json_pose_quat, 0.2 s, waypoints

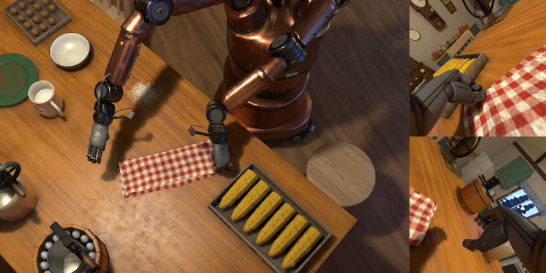R 552 -645 918, 33 -21 -92, 91 -20 37, 44, tips 12 11 104, 17 68 105, 3 68 105, -10 68 102. L 582 -260 821, 19 -14 -97, -94 -32 -14, 0, tips 12 -35 105, 17 -41 105, 3 -41 107, -11 -38 103. Camera 1134 -296 2418, -39 0 -92, 3 100 -1
{"right": {"position": [0.552, -0.645, 0.918], "rotation": [0.188, 0.770, 0.606, 0.066], "gripper": 0.044, "thumb": [0.012, 0.011, 0.104], "index": [0.017, 0.068, 0.105], "middle": [0.003, 0.068, 0.105], "ring": [-0.010, 0.068, 0.102]}, "left": {"position": [0.582, -0.260, 0.821], "rotation": [0.002, 0.802, -0.585, 0.120], "gripper": 0.000, "thumb": [0.012, -0.035, 0.105], "index": [0.017, -0.041, 0.105], "middle": [0.003, -0.041, 0.107], "ring": [-0.011, -0.038, 0.103]}}

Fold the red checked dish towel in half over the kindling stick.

{"right": {"thumb": [0.012, 0.011, 0.105], "index": [0.018, 0.067, 0.105]}, "left": {"rotation": [0.001, 0.802, -0.585, 0.118], "thumb": [0.013, -0.040, 0.103], "index": [0.018, -0.042, 0.105], "middle": [0.003, -0.042, 0.105], "ring": [-0.011, -0.044, 0.103]}}
